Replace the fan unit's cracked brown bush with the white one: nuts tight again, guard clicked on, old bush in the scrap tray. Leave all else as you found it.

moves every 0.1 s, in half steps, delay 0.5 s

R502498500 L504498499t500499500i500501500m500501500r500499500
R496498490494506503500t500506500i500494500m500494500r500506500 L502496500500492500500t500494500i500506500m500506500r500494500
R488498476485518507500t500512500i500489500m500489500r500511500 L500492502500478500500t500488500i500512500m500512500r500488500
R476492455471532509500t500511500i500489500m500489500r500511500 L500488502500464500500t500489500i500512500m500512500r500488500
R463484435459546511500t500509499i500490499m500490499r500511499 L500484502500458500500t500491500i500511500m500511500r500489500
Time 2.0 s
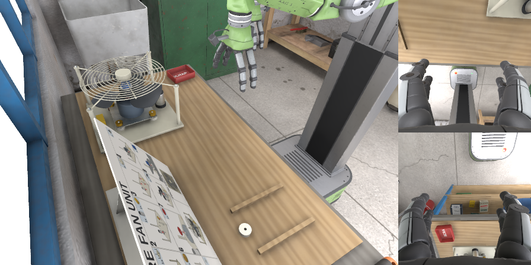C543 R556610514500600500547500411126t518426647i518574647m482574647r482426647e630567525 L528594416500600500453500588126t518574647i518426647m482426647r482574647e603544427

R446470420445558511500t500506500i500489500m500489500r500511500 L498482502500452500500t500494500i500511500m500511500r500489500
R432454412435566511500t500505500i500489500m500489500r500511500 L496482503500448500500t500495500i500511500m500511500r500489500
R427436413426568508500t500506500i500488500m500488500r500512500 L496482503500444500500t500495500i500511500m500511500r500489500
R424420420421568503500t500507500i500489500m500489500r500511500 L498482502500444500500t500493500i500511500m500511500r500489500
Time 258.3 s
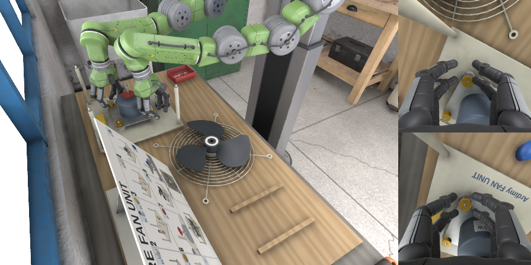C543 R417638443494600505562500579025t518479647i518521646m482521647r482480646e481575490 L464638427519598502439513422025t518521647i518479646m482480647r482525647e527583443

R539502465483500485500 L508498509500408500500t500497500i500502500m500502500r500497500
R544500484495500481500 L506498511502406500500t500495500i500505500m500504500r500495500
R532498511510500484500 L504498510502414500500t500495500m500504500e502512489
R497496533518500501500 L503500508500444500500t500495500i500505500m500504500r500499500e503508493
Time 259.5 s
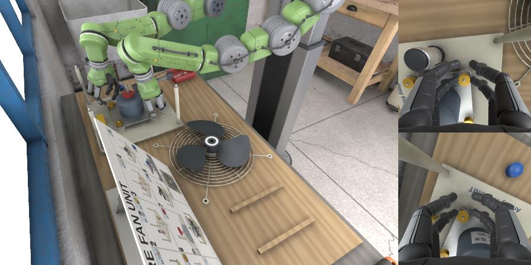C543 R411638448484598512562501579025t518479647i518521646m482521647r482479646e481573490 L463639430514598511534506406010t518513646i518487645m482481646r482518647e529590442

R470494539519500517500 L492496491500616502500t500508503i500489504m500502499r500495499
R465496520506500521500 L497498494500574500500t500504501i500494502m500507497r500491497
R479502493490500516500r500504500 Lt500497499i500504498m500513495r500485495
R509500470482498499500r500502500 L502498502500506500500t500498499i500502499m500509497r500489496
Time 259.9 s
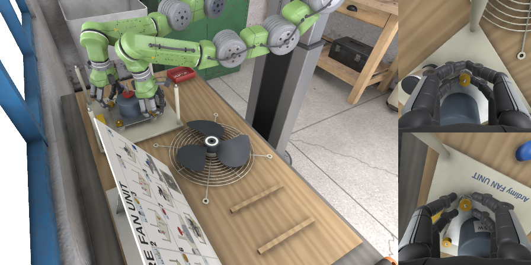C543 R417638443493600505562500579025t518479647i518521646m482521647r482479646e481575490 L463639427518598500469506405000t518507643i518496641m482483646r482518646e527586443

R535502466482498487500t500498500i500502500m500502500r500499500 Lt500505501i500494501m500502499r500497498
R526500487496500490500 Lt500511503i500487504m500497501r500503500
R506500513512502502500t500499500 L504498501500498500500i500489503m500496501r500504500
R499498518513500506500 Lm500496500
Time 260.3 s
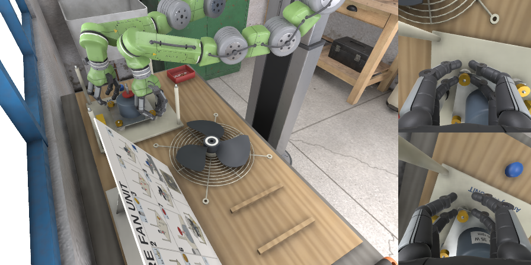C543 R411638448484598512562500579025t518479647i518521646m482521647r482478647e481573490 L461639425514598490417506444010t518514645i518487645m482482646r482519647e528584446

R502500512 Lm500498500
R503498506 L502498502
hold
R502498502500494500500
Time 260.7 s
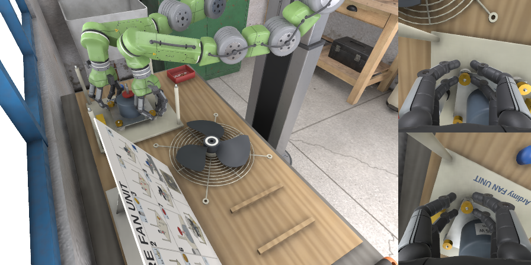C543 R415639443489599504561504579028t518478647i518522646m482523647r482479647e481575491 L461639425514598489417506445017t518517645i518484645m482481646r482520647e528584446

R502500498500464500500
R499500494500430500500
R501498492500410500500
R500498490500406502500t500503500i500498500m500497500r500503500
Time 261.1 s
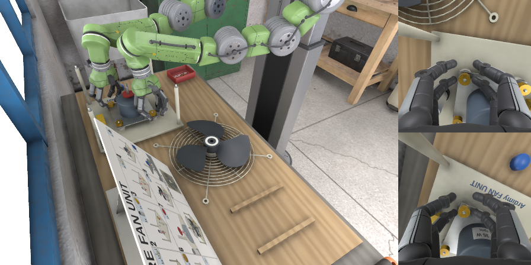C543 R414639446487599510561501579029t518478647i518523646m482523647r482478647e482575490 L461639425514598490417506444028t518522647i518478647m482478647r482523647e528584446

R502498489500406502500t500505500i500495500m500494500r500505500
R504498489500414500500t500505500r500505500
R505498495500446500500t500505500i500495500m500494500r500500499
R504498499500478500500i500495500m500499500r500499499
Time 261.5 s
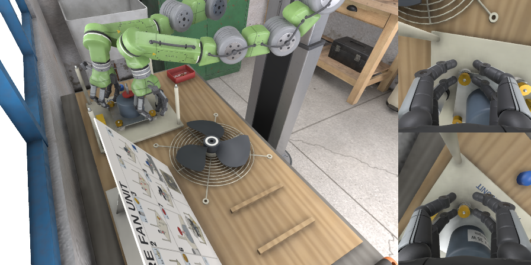C543 R413639445485599506540500592029t518478647i518523646m482523647r482478647e483576491 L461639425514598490417506444028t518522647i518478647m482477647r482523647e528584446

Rt500506497i500492497m500490496r500511496
R502498502498508500500t500513494i500481492m500478490r500524491
R501498508500550500500t500518490i500474486m500469484r500533485
R502496514500596500500t500514493i500480489
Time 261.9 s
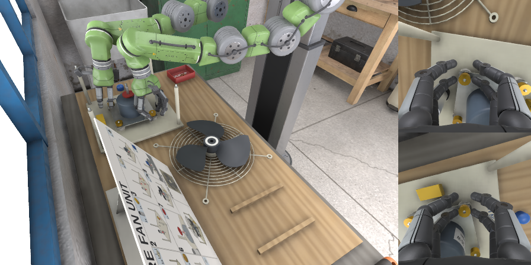C543 R413639442484599495470500595020t518483647i518518646m482519647r482480647e484578494 L461639425514598490417506444028t518522647i518478647m482477647r482523647e528584446

R503496516500618500500t500507496i500489494m500474487r500527488
R501496516500622502500t500499500i500499500m500485494r500517494
R503496518502624502500t500493502i500509503m500495498r500507498
R505496517502616502500t500492503i500511504m500497499r500504499
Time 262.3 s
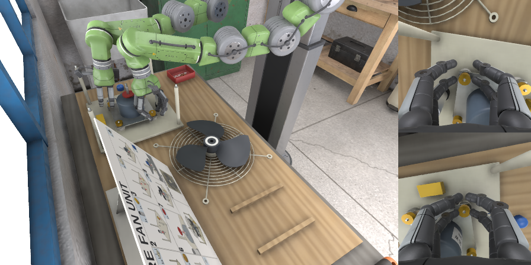C543 R413639442484599494467501594003t518490644i518509644m482517646r482481646e484578494 L461639425514598490417506444028t518522647i518478647m482477647r482523647e528584446

R504498513500576502500
R505498507500530500500t500501500i500501500m500490497r500510497
R505498505t500499500i500500499m500492498r500507498
Rt500495501i500505501m500499499r500501500
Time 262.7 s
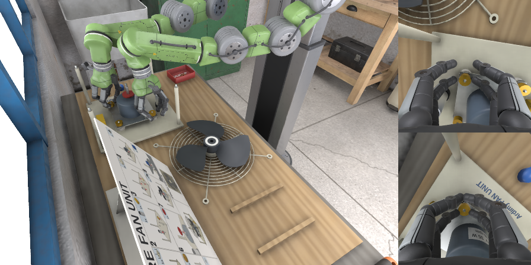C543 R415639444486599508550501587000t518492643i518505642m482516646r482482646e483577491 L461639425514598490417506444028t518522647i518478647m482477647r482523647e528584446

Rt500491502i500509502m500503500r500497500
Rm500504500r500497500
Ri500505501m500504500r500497500
Rm500502500
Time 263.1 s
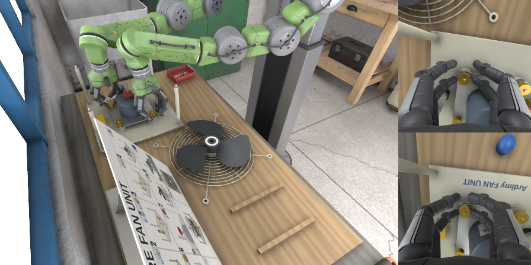C543 R415639446490599513583501556012t518486645i518514645m482519647r482481646e480573488 L461639425514598490417506444028t518522647i518478647m482477647r482523647e528584446

Rr500499500
hold
Rr500501500
hold
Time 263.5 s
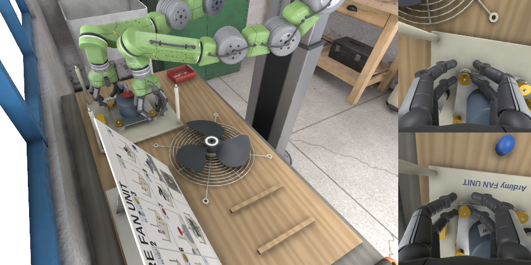C543 R415639447490599514583500556026t518479646i518521646m482521647r482478646e480573488 L461639425514598490417506444028t518522647i518478647m482477647r482523647e528584446

R504498501500496500500 L504498501500496500500
R502498500500474500500 L507498503500474500500
R500498498500450500500t500503500i500498500m500497500r500503500 L509498505500450500500t500496500i500503500m500503500r500497500
R499498496500438502500t500505500i500496500m500495500r500505500e509508507 L509498505500438500500t500494500i500505500m500505500r500495500
R499498496500440502500t500505500i500496500m500495500r500505500 L509498505500440500500i500505500m500505500r500495500
R502498498500462500500t500505500i500496500m500495500r500501500 L507498505500462500500t500496500i500505500m500505500r500494500
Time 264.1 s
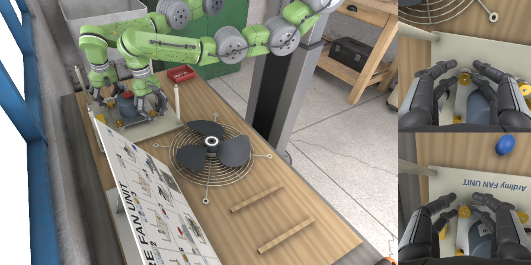C543 R415639446490599514583500556028t518478647i518522646m482523647r482478647e480573488 L461639425514598490417506444028t518522647i518478647m482477647r482523647e528584446

Ri500496500m500496500r500499500 L507498503500484500500t500497499i500504499m500504499r500496499
R504498501500498500500t500503499i500496499m500495498r500507498 Lt500490496i500514494m500514494r500485494
R505498503500504500500t500509495i500486494m500484493r500518493 L504498499500506500500t500484492i500522489m500524488r500474488
R505498505500526500500t500515492i500478489m500475488r500528488 L502498498500528502500t500486493i500520490m500525488r500474487
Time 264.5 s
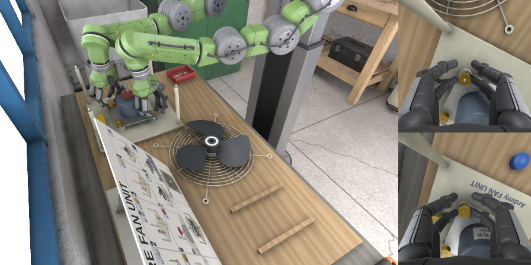C543 R414639445486599510558500581022t518482647i518520646m482520647r482480647e482575490 L462639426517598495442506419021t518518647i518481647m482480647r482520647e527584445

R507496507500550500500t500514493i500479490m500474488r500529487 L499496496500550502500t500493496i500510495m500522490r500476489
R510496509500562502500i500486493m500473487r500529486 L497496496500562500500t500499500i500501500m500514495r500485494
R510496509500560502500t500506498i500491496m500477490r500525489 L497496496500562500500t500504501i500495502m500508497r500490496
R509496507500540500500t500500499i500498499m500483493r500518493 L500496498500540500500t500507502i500492503m500505498r500493498
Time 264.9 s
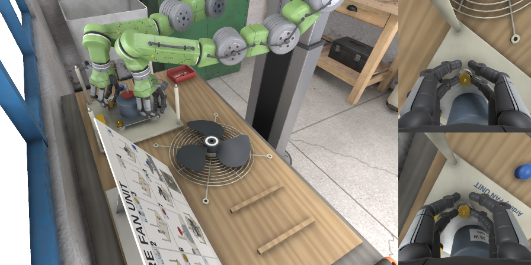C543 R414639445485599508549500587014t518485646i518516646m482517647r482480647e482575490 L463639427518598497452506412010t518513646i518487645m482483646r482519647e527584444

R507496503t500491502i500510503m500496498r500506498 Lt500511503i500488504m500500499r500499499
Rt500484504i500518505m500505500r500497500 L504498499t500512503i500486504m500496501r500502500
Ri500517505m500505500r500496500 Lm500496501r500503500
Rm500505500r500496500 Li500494501m500496501
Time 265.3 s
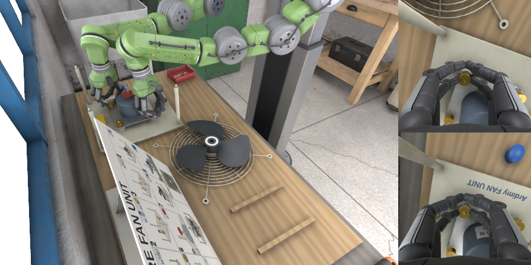C543 R414639446488599512572500570000t518493642i518504641m482516646r482482646e481574489 L462639425516598492428506430000t518507643i518495642m482483646r482518646e528584445

Lm500498500
Rm500501500r500499500
Rt500501500
Rr500501500
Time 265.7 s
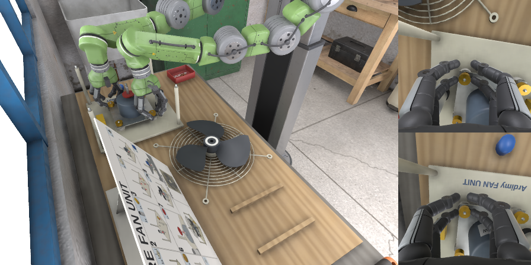C543 R415639446490599514583500556018t518482645i518516645m482520646r482480646e480572488 L461639425515598490417506444022t518520646i518482646m482480646r482521647e528584446

hold
Lm500501500
hold
R505498503498496500500 L504498501500496500500
R502498500498474500500 L507498503500476500500
R500498498500450500500t500503500i500497500m500498500r500502500 L509498505500452500500t500497500i500503500m500503500r500497500
R497496496500438502500t500505500i500495500m500496500r500505500 L509498505500438502500t500495500i500505500m500505500r500495500
R499498496500440502500t500505500i500495500m500496500 L509498505500438500500t500495500i500505500m500505500r500495500
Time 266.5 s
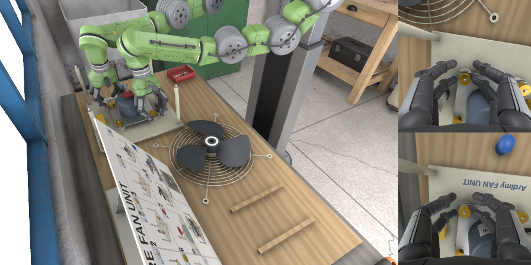C543 R415639446490599514583500556028t518478647i518523647m482523646r482478646e480572488 L461639425515598490417506444028t518522647i518478647m482477647r482522647e528584446

R502498498500462500500t500505500i500495500m500496500r500501500 L507498503500460500500t500495500i500505500m500505500r500494500
Ri500496500m500496500r500499500 Lt500497498i500504498m500505498r500495498
R502498502500498500500m500496500 Lt500490496i500515494m500516494r500484494
R505498503500504500500t500505498i500492497m500492497r500511497 L504498501500506500500t500484492i500524488m500527487r500474487
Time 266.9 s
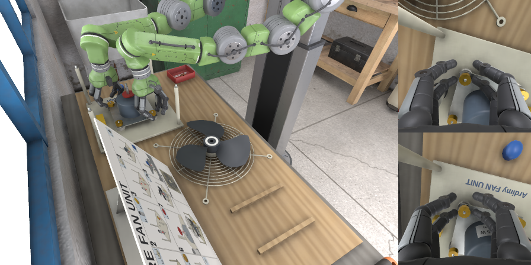C543 R414639446488599512571500570028t518479647i518522647m482523646r482478646e481574489 L462639426516598492428506431027t518522647i518478647m482478647r482522647e528584445

R505496505500526500500t500511495i500483492m500483493r500521492 L502498500500526500500t500483492i500525487m500531484r500469484
R507496507500550500500t500515492i500477488m500476488r500528488 L499496496500550500500t500490495i500516492m500529485r500470485
R509496507500562500500t500510495i500485492m500479490r500525489 L497496496500562500500t500496498i500506497m500521491r500479491
R510496509500560502500t500506497i500491496m500480491r500522491 L497496496500560500500t500500499i500501500m500516494r500484494
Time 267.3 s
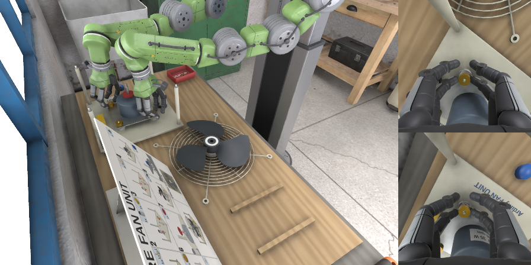C543 R414639445485599508549500587015t518485647i518516647m482518647r482479647e482576491 L462639426517598497452506413015t518515646i518484646m482481647r482518647e527584444

R507496507500540502500t500500499i500498499m500486494r500516494 L500496498500540502500t500504501i500496502m500511496r500488496
R507496503500516500500t500491502i500510503m500497498r500505498 Lt500510503i500487504m500502499r500497499
Rt500485503i500518504m500504500r500497500 L502498502500504500500t500514504i500482505m500496500r500503500
Rt500486503i500518504m500505500r500496500 Lm500495500r500503500
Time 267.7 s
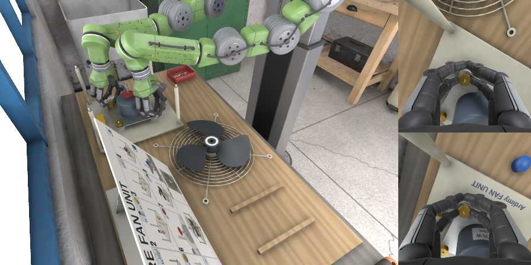C543 R414639446487599510563500577000t518493643i518504642m482516646r482482646e481575490 L462639426517598494437506423000t518507643i518497641m482483646r482517646e528584445

Rt500492502m500505501r500496501 Lt500506501m500495500r500503500
Rm500503501 L504498499m500497500
R505498503i500501500m500501500r500499500 L504498499m500499500r500501500
Ri500500501 Lt500499500m500501500
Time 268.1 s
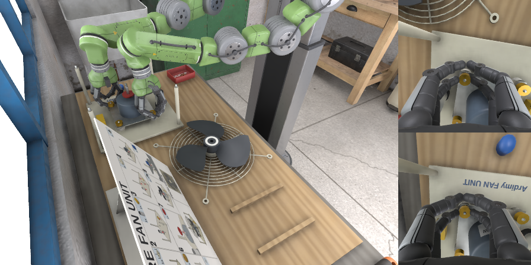C543 R415639446490599514583501556000t518490643i518506642m482518646r482482646e480573488 L461639425514598490417506444003t518512644i518492643m482482647r482519647e529584446

Rm500499500 Lm500501500
hold
Rt500501500i500499500
hold
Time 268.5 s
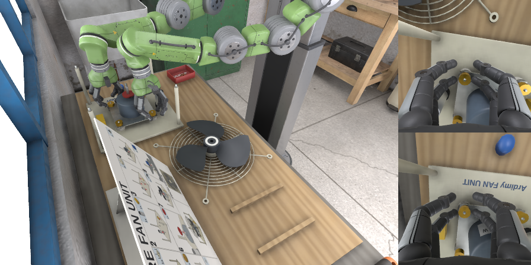C543 R415639446490599514583500556029t518477646i518522646m482523646r482478647e480573488 L461639425514598489417506444029t518523647i518478647m482477647r482522647e528584446

L504498501500496500500
L507498503500474500500
L509498505500450500500t500497500i500503500m500503500r500496500
L509498505500438500500t500495500i500506500m500505500r500494500
L509498505500440500500t500495500
L507498503500462500500t500495500i500506500m500505500r500494500
Lt500498499i500504498m500504499r500494498
